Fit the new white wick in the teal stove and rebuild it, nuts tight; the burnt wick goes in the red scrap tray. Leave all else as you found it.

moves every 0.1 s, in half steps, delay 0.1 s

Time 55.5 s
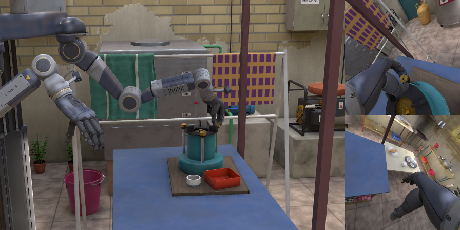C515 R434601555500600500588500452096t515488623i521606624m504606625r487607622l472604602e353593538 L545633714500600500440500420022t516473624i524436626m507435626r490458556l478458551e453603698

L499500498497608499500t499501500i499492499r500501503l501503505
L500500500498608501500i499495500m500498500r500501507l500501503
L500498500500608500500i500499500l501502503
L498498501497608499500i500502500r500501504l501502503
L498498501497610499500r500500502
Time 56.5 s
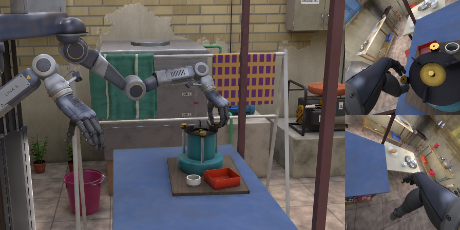C515 R434601555500600500588500452096t515488623i521606624m504606625r487607622l472604602e353593538 L546633713500600500430500572031t515476624i523430625m507430626r490460566l479462558e457594716

Lt500496500i500504500
Li500504500m500505500
Lt500501500i500504500m500504500
Li500504500m500504500
Li500504500m500505500
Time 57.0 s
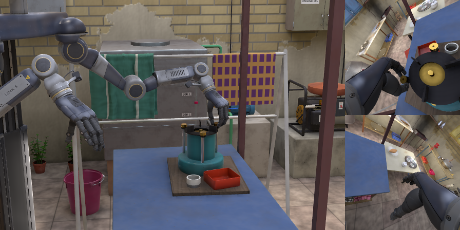C515 R434601555500600500588500452096t515488623i521606624m504606625r487607622l472604602e353593538 L545633714500600500430500572024t515474624i523434625m506436625r490460566l479461559e457594716

Li500504500m500505500
Li500504500m500499500
Li500505500
Lt500499500i500501500m500501499
Lt500495499i500502499m500505499r500500499
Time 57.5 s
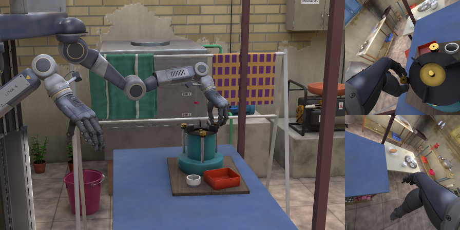C515 R434601555500600500588500452096t515488623i521606624m504606625r487607622l472604602e353593538 L546633713500600500430500572022t515476624i524440626m506437625r490460566l479461559e457594716

Lt500493499r500500497l500500497
L497498499500492500500t500495499
L498498501503454501500t500495499i499503499r500500497
L497500502503414501500t501493499m500504498r500500497l501499498
L496498500500396500500t501492499i499504499m500505498l501499498
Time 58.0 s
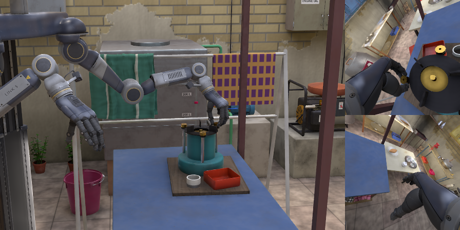C515 R434601555500600500588500452096t515488623i521606624m504606625r487607622l472604602e353593538 L546633714499600501415499553019t515474624i524440625m506439625r490460562l478461556e454597715

L496498500499392498500m500506498r500500497l501499498
L497500499500392500500t501491498i499506498m499507497r500500497l500499498
L497500499500392500500m499508497l500500498
L496498500500392500500r500499498l500500498e521488463
L494498499501390502500t500491498l500499498
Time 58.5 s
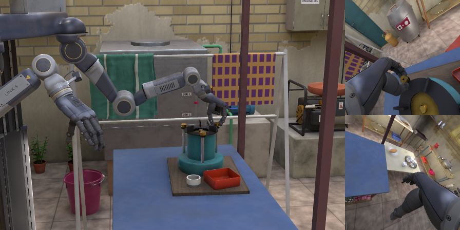C515 R434601555500600500588500452096t515488623i521606624m504606625r487607622l472604602e353593538 L546633714500600499410500456018t516473624i524439625m506439625r490460558l479459553e447608704

L494498499501390502500
L494498499501398502500m500507497r499499499
L493498497501438502500
L493498497501478502500
Lr500499499
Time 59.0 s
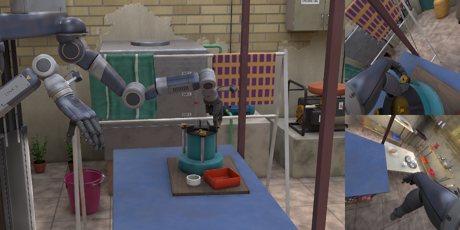C515 R435601555500600500588500452096t515488623i521606624m504606625r487607622l472604602e353593538 L545633714501600500469500405018t516473624i524439625m506439625r490458557l478458551e459597694

hold
L495498496
L495494496
L495490496
hold
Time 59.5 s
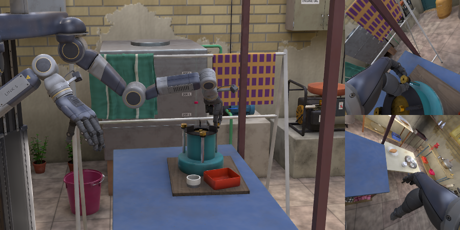C515 R434601555500600500588500452096t515488623i521606624m504606625r487607622l472604602e353593538 L545632714500600500470500405018t516473624i524439625m506439625r490458556l478458551e459597694

hold
hold
L496478498
L495458496
L489454490500504500500
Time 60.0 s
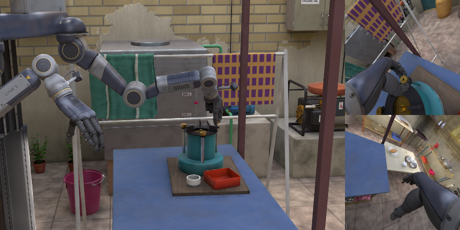C515 R434601555500600500588500452096t515488623i521606624m504606625r487607622l472604602e353593538 L545629714500600500470500405018t515473624i524440625m506439625r490458556l478458551e460596694

L478462481500508500500
L460480459498512501500
L444498441498518501500
L434506428500524500500
L428506423501526502500e447550491
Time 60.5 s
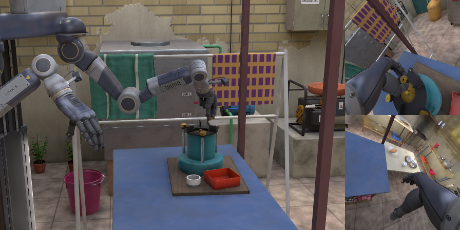C515 R434601555500600500588500452096t515488623i521606624m504606625r487607622l472604602e353593538 L536623703500600500459500409018t515473624i524440625m506440625r490458556l478458551e455602692

L426506421501526502500t499490497i499504499r500499499e450542492
L426506421500526500500e450538489
L428508423498526501500
L428512423499524503500
L431524425498524501500
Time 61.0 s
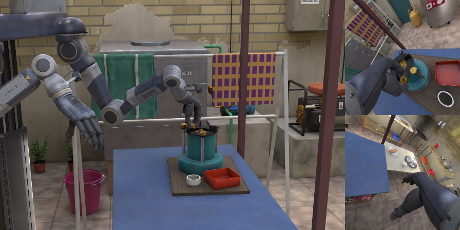C515 R434601555500600500588500452096t515488623i521606624m504606625r487607622l472604602e353593538 L516625681500600500437500422019t514473624i523440625m506440625r490457556l478458551e440614689

L437540434500522500500
L452566450500516500500
L468588468498512501500
L483600485
L495604496
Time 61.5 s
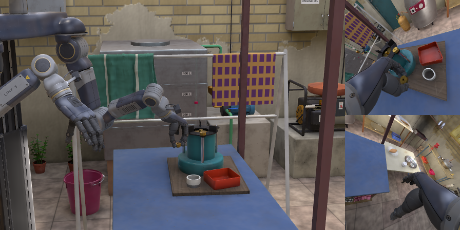C515 R434601555500600500588500452096t515488623i521606624m504606625r487607622l472604602e353593538 L503643667500600500426500433019t514474624i523440625m506440625r490457556l478458551e424622688

L499606503500500500500
L499602503
L498588501
L498572501
L498548501t501490498
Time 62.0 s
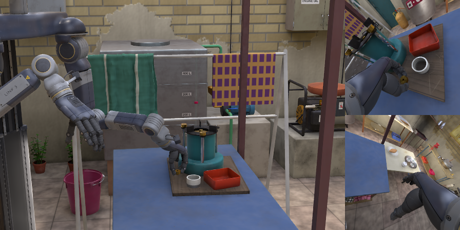C515 R434601555500600500588500452096t515488623i521606624m504606625r487607622l472604602e353593538 L503670666499600500426500433019t514474624i523440625m506440625r490457556l478458551e416624690

L498528501t501492498i500503499m500505498
L499512503t500497500i500501500m500502500
Lt500501500i500499500m500499500
Lt500502500i500498500m500498500
L498498501t500503500i500496500m500497500
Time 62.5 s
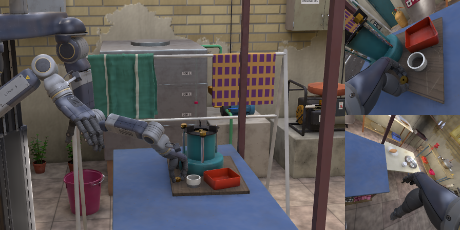C515 R434601555500600500588500452096t515488623i521606624m504606625r487607622l472604602e353593538 L503676666500600500426500433021t514475624i524439625m506438626r490457556l478458551e415624690

Lt500504500i500495500m500496500
Lt500505500i500491500m500491500r500502504l501502502
Lt501502500l500502505
Lt501499500r500502507l500501504
Lr500500504l500501503
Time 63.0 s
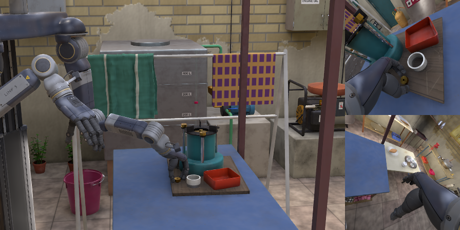C515 R434601555500600500588500452096t515488623i521606624m504606625r487607622l472604602e353593538 L503676666500600500426500433035t515480624i524430625m506429626r490459559l478460554e415624690

Lr500500502l500500502
Lr500500502
Ll500500502
Lr500500502
Lr500500502l501500502
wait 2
L499500503
hold
L499500503
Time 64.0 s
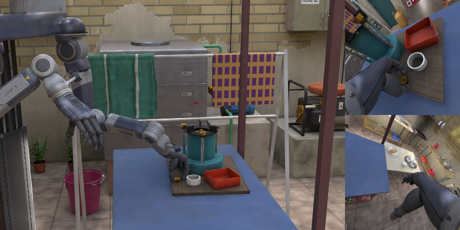C515 R434601555500600500588500452096t515488623i521606624m504606625r487607622l472604602e353593538 L503676666500600500426500433034t515478624i524429625m506428626r490459566l479460559e415624690

Ll500501501
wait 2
L498474501
L498446501
L500422500
L500406500
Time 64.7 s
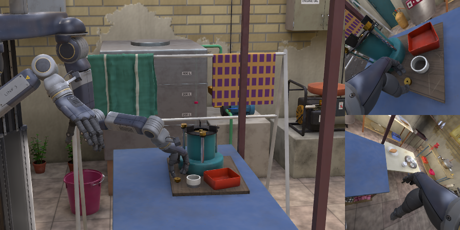C515 R434601555500600500588500452096t515488623i521606624m504606625r487607622l472604602e353593538 L503668667500600500426500433034t515478624i524429625m506428626r490459566l479461560e415624690

L498396501e529492501
L498396504
L500396507500504500500
L501402509500512500500
L501420521500522500500
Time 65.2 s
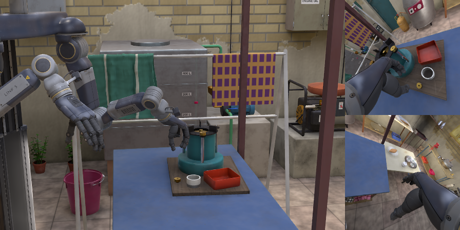C515 R434601555500600500588500452096t515488623i521606624m504606625r487607622l472604602e353593538 L503640667500600500424500435034t515478624i524429625m506428626r490459566l479461560e422622689

L502440529500530500500t500502500i500498500m500498500
L504458533501536502500
L504470533500536500500
L503480531500536500500
L503486531500536500500
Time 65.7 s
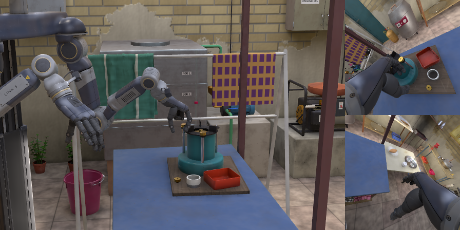C515 R434601555500600500588500452096t515488623i521606624m504606625r487607622l472604602e353593538 L504626675500600500408500461038t515479624i524427625m506426626r490459566l479461560e424621692

L503488531500536500500
L503490531500536500500
L503494531499536498500
L501496532499536498500
L501496532500536500500
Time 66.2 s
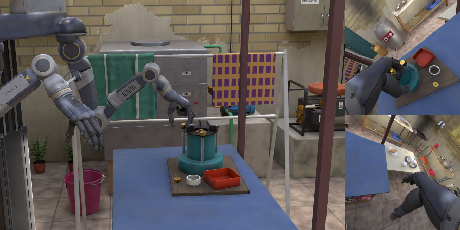C515 R434601555500600500588500452096t515488623i521606624m504606625r487607622l472604602e353593538 L506624683500600500400500495038t515480624i524427625m506426626r490459566l479461560e421622695

L503496531500536500500
L503498531500536500500
L503498531500536500500
L503496531500536500500
L503496531500536500500
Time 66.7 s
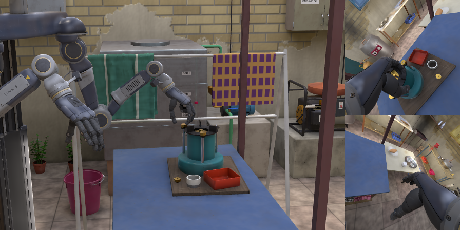C515 R434601555500600500588500452096t515488623i521606624m504606625r487607622l472604602e353593538 L507624691500600500404500529038t515480624i524427625m506426626r490459566l479461560e423621699

L501498532500536500500
L503496531500536500500
L503496531500536500500e524486530
L503498531500536500500
L501498532500536500500
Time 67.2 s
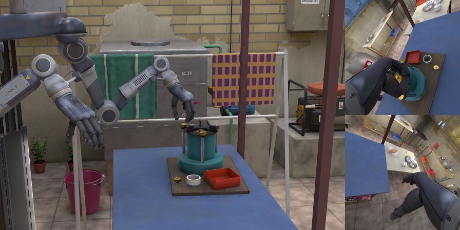C515 R434601555500600500588500452096t515488623i521606624m504606625r487607622l472604602e353593538 L508623700500600500420500560038t515480624i524427625m506426626r490459566l479461560e429618705

L502496529500536500500
L502496529500536500500
L503496531500536500500
L501498532500536500500
L502500529500534500500
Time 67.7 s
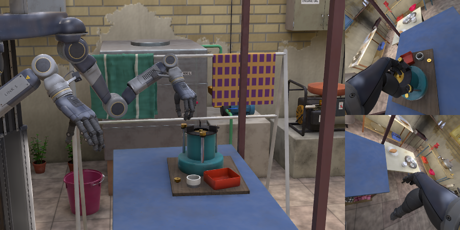C515 R434601555500600500588500452096t515488623i521606624m504606625r487607622l472604602e353593538 L509622708500600500446500584038t515480624i524427625m506426626r490459566l479461560e437612713

L502510522500526500500
L500520514500518500500
L497514507
hold
L498498501
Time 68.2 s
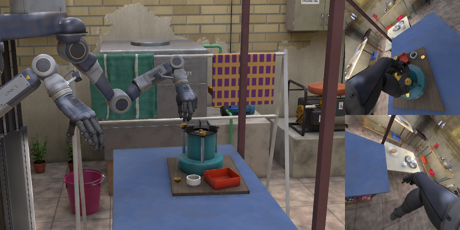C515 R434601555500600500588500452096t515488623i521606624m504606625r487607622l472604602e353593538 L510625713499600500462500592038t515480624i524427625m506426626r490459566l479461560e440609717

hold
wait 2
L498516501501502497500
L498534501t500497500i500503500m500503500
L497538502t500495500i500502500m500503499l500499499
L497530502t500498500i500502500m500503500
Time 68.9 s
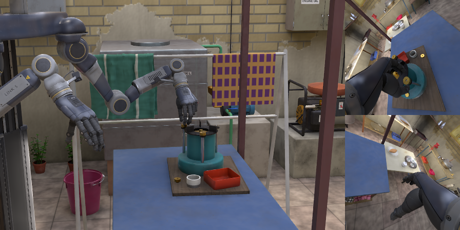C515 R434601555500600500588500452096t515488623i521606624m504606625r487607622l472604602e353593538 L510630713500600500462500593035t515478624i524428625m506428626r490459566l479461560e439610716

L498516501t500493499i500503499m500504499
Lt500501500i500501500m500501500l500500501
Lm500499500
Lt500499501i500502501m500503501
Lt500496500i500504500m500504500
Li500505500m500505500
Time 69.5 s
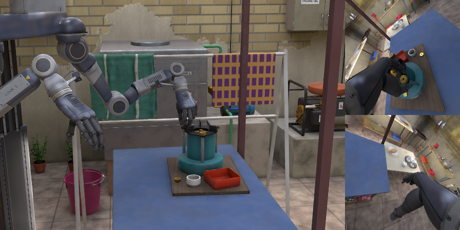C515 R434601555500600500588500452096t515488623i521606624m504606625r487607622l472604602e353593538 L510634713500600500462500593030t515476624i524430625m506430625r490459566l478461560e438611716

Lt500495500i500506500m500506500
Lt500501500i500505500m500505500
Lt500501500i500506500m500503500
Li500506500m500500499
Lt500494499i500502499m500503499l501500499
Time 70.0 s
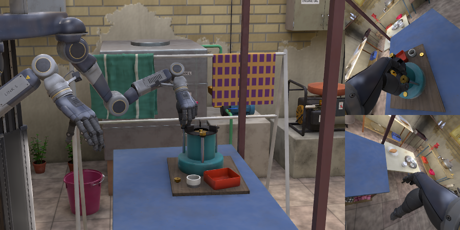C515 R434601555500600500588500452096t515488623i521606624m504606625r487607622l472604602e353593538 L510634713501600500462500593021t515473625i524438626m506437626r490459566l478461560e438611716

Lt501486497i499504498m500506498r500500498l501500498
Lr500500497l501500497
L498500501500492500500t501486496i499505498m500507497
L497500499500460500500t501486496i499506498m499508497r500500497l501500497
L497498499500424500500r500500497
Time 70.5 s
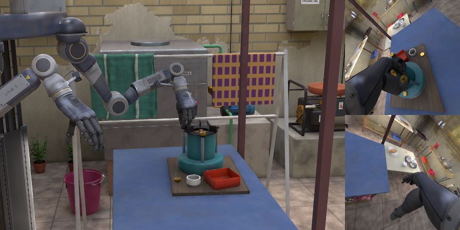C515 R434601555500600500588500452096t515488623i521606624m504606625r487607622l472604602e353593538 L510634713500600500456500590017t515471624i524439625m507437625r490459563l479461557e437611715

L497498499500408500500t501486496i498507498l500500498
L497500499500406500500t501484495i498508497m500509496r500500497l500500498
L497500499500406500500t502482494i498509497m500510496l500500498
L497498499500412500500t502481494r500499497l500499498
L497498499500446500500l500499498
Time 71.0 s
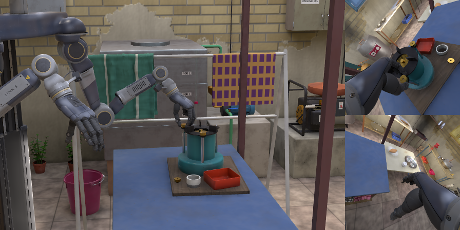C515 R434601555500600500588500452096t515488623i521606624m504606625r487607622l472604602e353593538 L510634713500600500403500525017t515470624i524439625m506437625r491460559l479460554e424620704

L497498499500482500500r499499498
hold
Lr499499499l500499499
hold
hold
L497498499500460500500t502484495m500509496r500499499
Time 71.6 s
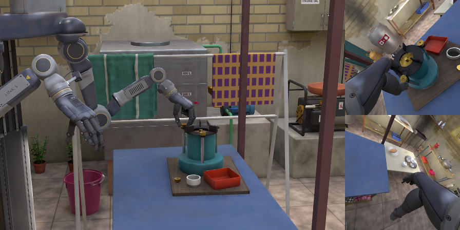C515 R434601555500600500588500452096t515488623i521606624m504606625r487607622l472604602e353593538 L510634713500600500400500510017t515470624i524439625m506437625r490458556l478459551e421622701

L497500499500418500500t502486496i499508498m500508497
L497498499500402500500t501489497i499506498m500507497
L497498499501402502500t501488497m500508497
L497500499501402502500t501489497e535490492
L497500499500402500500m500508497
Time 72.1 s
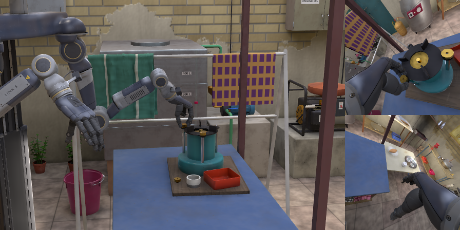C515 R434601555500600500588500452096t515488623i521606624m504606625r487607622l472604602e353593538 L510634713499600500421499438017t515470624i524438625m506437626r490457556l478459551e421622697

L497498499500402500500
L497498499501408502500t501492498i499505499m500506498
L497498499501442502500t500497499i500502499m500502499
Lt500501500i500499500m500499500
Lt500502500i500498500m500498500
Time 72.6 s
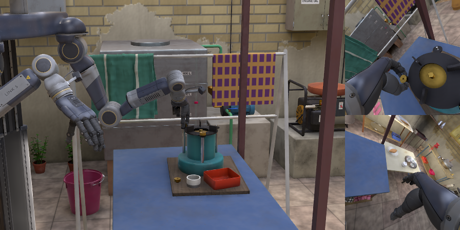C515 R434601555500600500588500452096t515488623i521606624m504606625r487607622l472604602e353593538 L510634713500600500482500402018t515471624i524438625m506436626r490457556l478459551e435617693

L496498500500510500500t500503500i500497500m500497500
L497500499500548500500t500504500i500496500m500496500
L498500501500586500500i499493500m500495500r500500503l500500503
L497498502500604500500i499495500r500501504l500501503
L497498499499608498500m500499500r500502507l501503504
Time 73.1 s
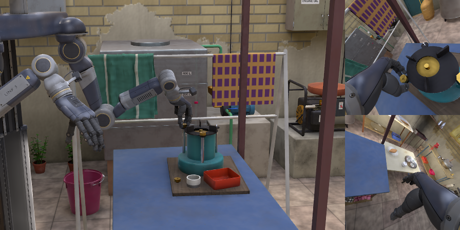C515 R434601555500600500588500452096t515488623i521606624m504606625r487607622l472604602e353593538 L510634713499600500441500419029t515475624i524431626m506430626r490458557l478459553e428620695

L498500501499608498500r500501504l501502505
L498500501500608500500t500501500r500499504l500500503
L498498501500608500500r500500502l500500503e506496532
L499498503499608498500r500500502
L498500504499608498500
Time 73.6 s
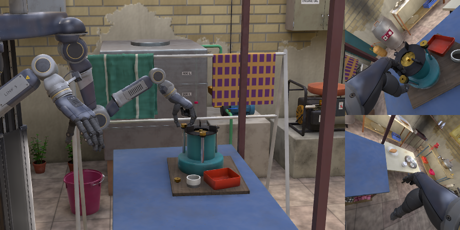C515 R434601555500600500588500452096t515488623i521606624m504606625r487607622l472604602e353593538 L510634713499600501400499509031t515476624i523430625m506430626r490459564l478461558e420622700

L498500501500608500500r500501501l501500501
L498498501500608500500r500501501
L498498501498608501500
L497498502498608501500r500500501
L497498502500600500500t500497500i500504500m500505499
